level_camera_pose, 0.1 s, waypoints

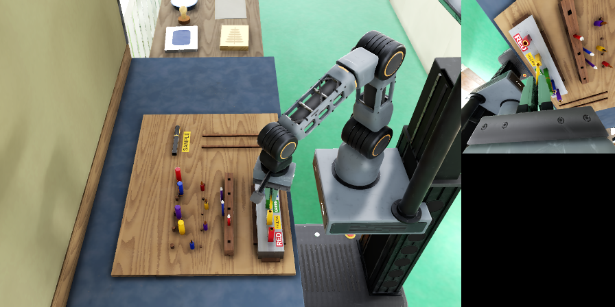R 99 897 698, -1 100 0, -95 0 30, 6. Base. Camera 1088, -1 73 68, 100 1 0
R525724425499600500405500530006 B500500500

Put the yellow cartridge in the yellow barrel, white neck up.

R525726425499600500405500530005
